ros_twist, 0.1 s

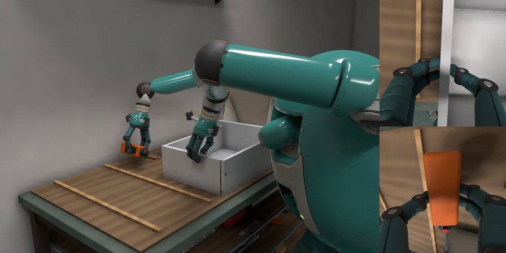R 521 -502 80, 24 21 -95, -72 -62 -32, 35, tips 0 -25 145, 12 28 146, -12 28 146. L 316 -256 118, 22 -27 -94, -77 -64 1, 8, tips 0 16 144, 12 -9 145, -12 -9 145. Base. Camera 504 799 480, -15 -96 -24, -99 16 -3

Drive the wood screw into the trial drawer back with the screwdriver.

right_twist: {linear: {x: 0.017, y: -0.025, z: -0.002}, angular: {x: 0.00, y: 0.00, z: 0.00}}
right_gripper: {position: 0.020}
right_thumb: {thumb_x: 0.000, thumb_y: 0.000, thumb_z: 0.000}
right_index: {index_x: 0.000, index_y: 0.000, index_z: 0.000}
right_middle: {middle_x: 0.000, middle_y: 0.000, middle_z: 0.000}
left_twist: {linear: {x: 0.002, y: 0.000, z: 0.020}, angular: {x: 0.00, y: 0.00, z: 0.00}}
left_gripper: {position: 0.000}
left_thumb: {thumb_x: 0.000, thumb_y: 0.000, thumb_z: 0.000}
left_index: {index_x: 0.000, index_y: 0.000, index_z: 0.000}
left_middle: {middle_x: 0.000, middle_y: 0.000, middle_z: 0.000}
cmd_vel: {linear: {x: 0.000, y: 0.000}, angular: {z: 0.00}}
